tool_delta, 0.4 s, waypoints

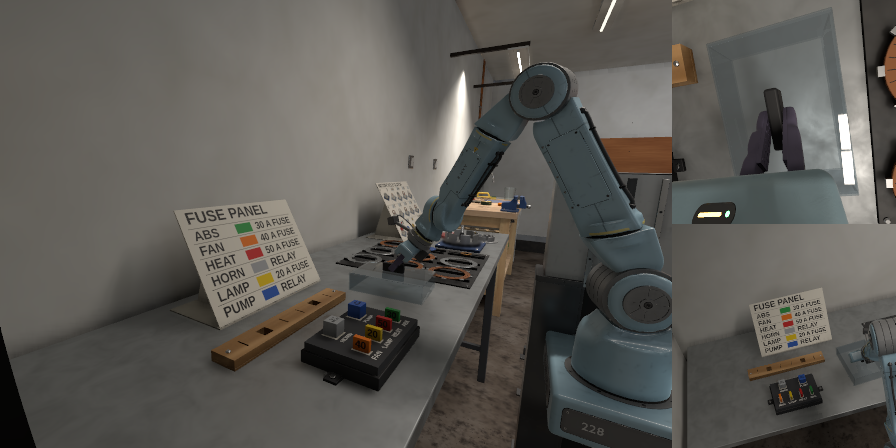R 170 257 882, -53 80 28, 48 1 88, 13. Base. Camera 323, 0 16 99, 100 -2 0

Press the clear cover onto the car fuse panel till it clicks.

R514492479503501495487 B500500500
